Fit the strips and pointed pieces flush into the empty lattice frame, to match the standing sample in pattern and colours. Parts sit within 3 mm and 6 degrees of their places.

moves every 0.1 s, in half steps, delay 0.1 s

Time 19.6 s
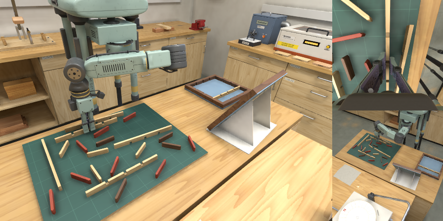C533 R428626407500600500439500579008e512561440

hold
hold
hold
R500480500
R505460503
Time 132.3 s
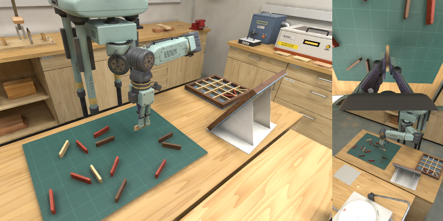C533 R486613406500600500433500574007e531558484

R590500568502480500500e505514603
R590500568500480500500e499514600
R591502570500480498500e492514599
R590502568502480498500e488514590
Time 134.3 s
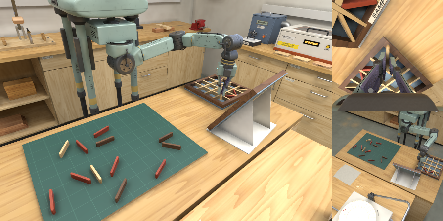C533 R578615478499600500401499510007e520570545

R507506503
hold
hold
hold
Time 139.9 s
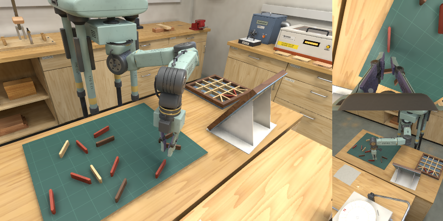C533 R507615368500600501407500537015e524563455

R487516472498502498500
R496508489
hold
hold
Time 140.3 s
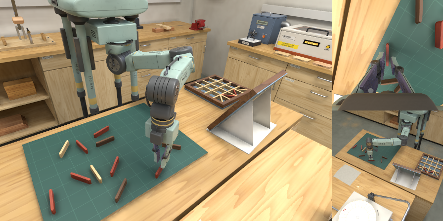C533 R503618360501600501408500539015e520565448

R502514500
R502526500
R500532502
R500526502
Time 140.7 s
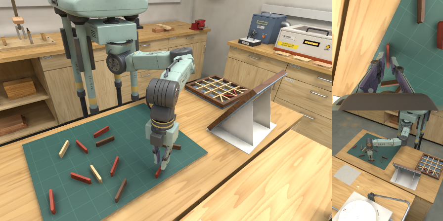C533 R504620360500600500408500539015e521567448

R500516500
hold
R500502500
R500500500500500500485
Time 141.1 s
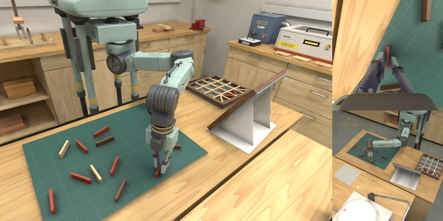C533 R504624360501600500408500539015e521569448

hold
hold
hold
hold
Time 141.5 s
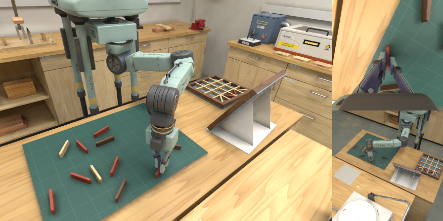C533 R504624360501600500408500539008e521569448

hold
R500496500
R500480502e496484503
R503462507e497474507
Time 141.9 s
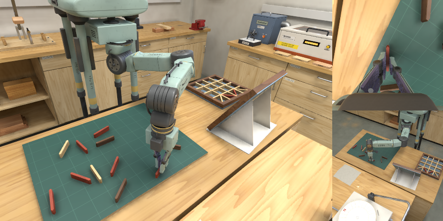C533 R504624360501600500408500539007e521569448

R518452533500498500500e512472532
R534454561e528476560
R546470583500496502500e538486582
R552488594502494502500e538490595
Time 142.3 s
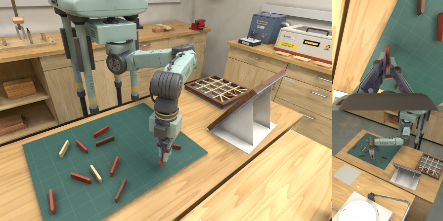C533 R507615367501600500408501538007e524563455

R555498599502494502500e535494601
R555500599502496502500e529498600
R555500599502496500500e524500603
R556500601502494500500e519506600
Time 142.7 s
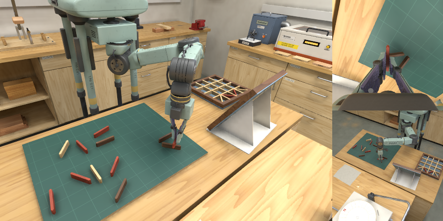C533 R518613387500600500406500535007e531562476

R555500597502494502500e513508599
R557502597502494502500e506508597
R559502597e500508598
R557500597500496500500e494506595
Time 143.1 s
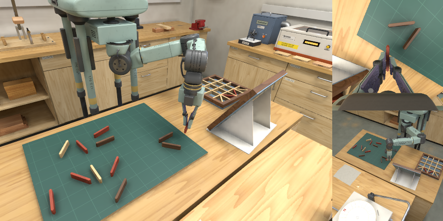C533 R530613408500600500405500531007e534563498

R559500599500494500500e489506592
R559500597502494500500e485508590
R558500593502494500500e482510579
R561502596502494500500e478510577
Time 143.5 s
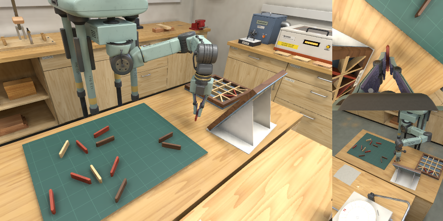C533 R542613428500600500404500528007e531565518

R563500596500494500500e475510574
R562500592500494500500e476510566
R562500592502494500500e475510560
R562500592502496500500e475506552
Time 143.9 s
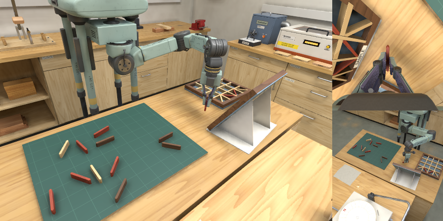C533 R555613449500600500403500523007e526567534

R563500594502496500500e475510550
R565500594502494500500e476506543
R564500590500494500500e480508534
R566500591500494500500e481506530
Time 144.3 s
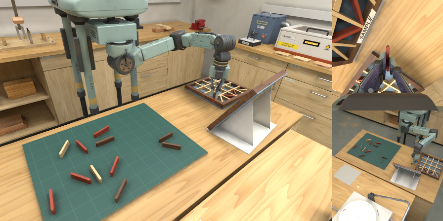C533 R568613469500600500402500520007e521569544

R566500589502494498500e486508523
R566500589502494498500e487504519
R568500589502494500500e490502512
R568500591500494500500e497500505
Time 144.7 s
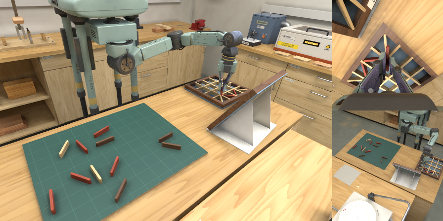C533 R581613488500600500401500516007e518571549

R570500589500494498500e500502500
R567502587502494498500e505502493
R565504583e510502486
R561508576502496498500e515502481
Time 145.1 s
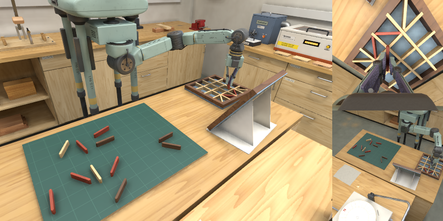C533 R596614508499600500401499511007e518571549

R545516557502496498500
R529520533
R513514514
R505506503
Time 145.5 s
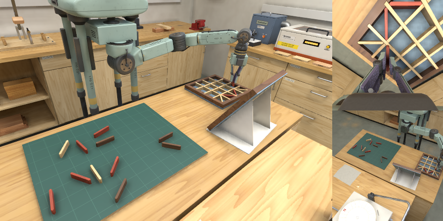C533 R605616520499600500400499509007e520573546

hold
hold
hold
R500504498
R500508498
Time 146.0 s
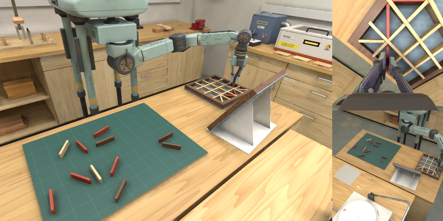C533 R606617521500600500400500509007e521573546

R500510500
R500510500
R500510500
R500510500
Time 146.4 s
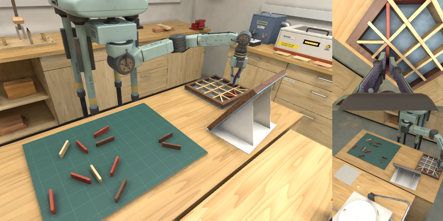C533 R606619521500600500400500509007e521574546

R500510500
R498510500
R498510500
R498510500
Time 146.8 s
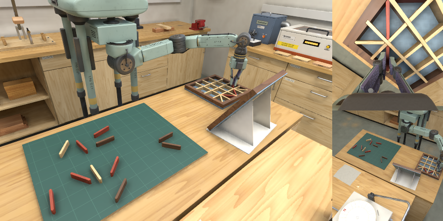C533 R606621521500600500400500509007e520575546

R500510500
R500510500
hold
R500502500
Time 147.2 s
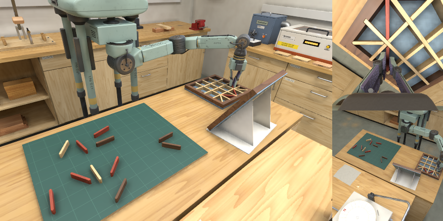C533 R606624521500600500400500509007e520577547

hold
hold
R500500500500500500510
R500500500500500500505
hold
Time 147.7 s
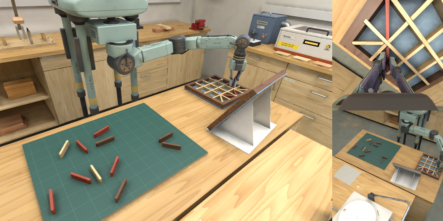C533 R605624521500600500400500509010e520577547

hold
R502500500
R500496500
R500490500
R500482500
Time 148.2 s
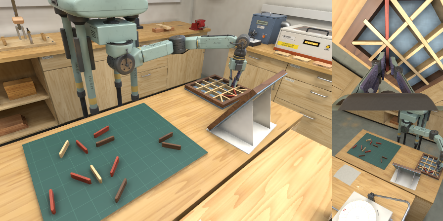C533 R605623521500600500400500509012e520577547

R497474494500498500503e496484499
R489468484500494500500e494480501
R473468464500488500500e489480508
R456476439500480500500e488486512
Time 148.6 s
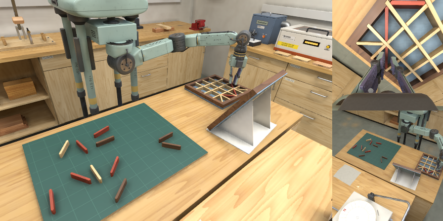C533 R604617519500600500400500506015e520574547

R442484417500476500500e490490512
R436492410498472502500e492496510
R436498408498470502500e496494503
R434500407498470500500e502496498
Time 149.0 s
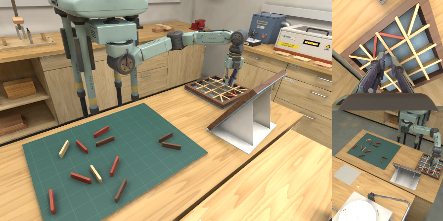C533 R592614502500600500401500487015e517571549

R431500405500472500500e506496491
R433500405498470502500e509492484
R435502406498470502500e512490479
R434502409498472502500e514486475
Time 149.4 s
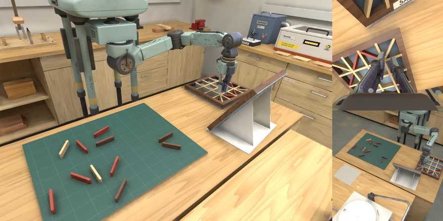C533 R578614481501600500406501466015e518570548

R434500407498472502500
R434500407500470500500
R433500405500470500500e522484455
R433500405498470500500e521480451
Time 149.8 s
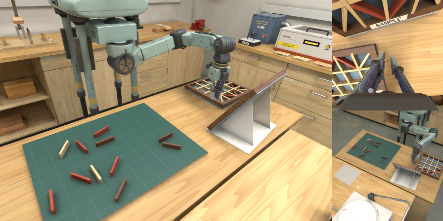C533 R564615462501600501415501447015e522567542

R433500405498470502500e522480445
R433500405498470502500e523482439
R436500408498472500500e520482435
R434500409500472500500e519482429
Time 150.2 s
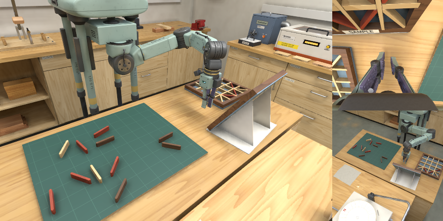C533 R550615442500600500428500430015e526563530

R431500405500470500500e516480424
R433500405498470500500e513478418
R434500407498470500500e509480417
R434498407498470500500e514500410
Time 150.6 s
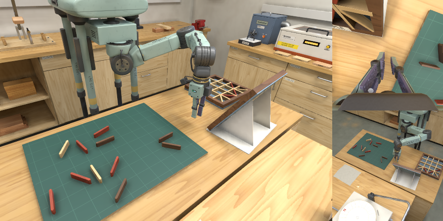C533 R536615422500600501445501416015e530558514

R436500408500472500500e513516408
R436500408498472500500
R434502409498472500500
R437504412498472500500
